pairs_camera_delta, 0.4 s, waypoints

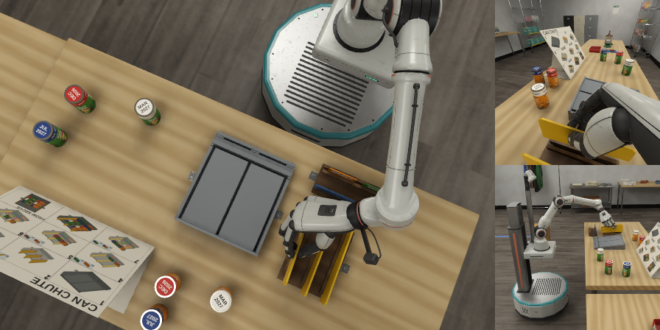R 125 216 1099, -23 65 73, -92 -39 6, 0, tips 21 55 176, 34 76 178, 8 77 178, -14 57 87, -30 57 78. Base. Camera 1220, 1 -16 -99

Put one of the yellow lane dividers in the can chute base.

position x=-49 y=-64 z=-22 rotation rx=-0.1 ry=+0.7 rz=+0.0 thumb thumb_x=+2 thumb_y=+16 thumb_z=-5 index index_x=-2 index_y=-9 index_z=-3 middle middle_x=+0 middle_y=-7 middle_z=-3 ring ring_x=+0 ring_y=+1 ring_z=-5 little little_x=+0 little_y=+2 little_z=-4 | base forward=-1 left=+0 turn_left=+0.0
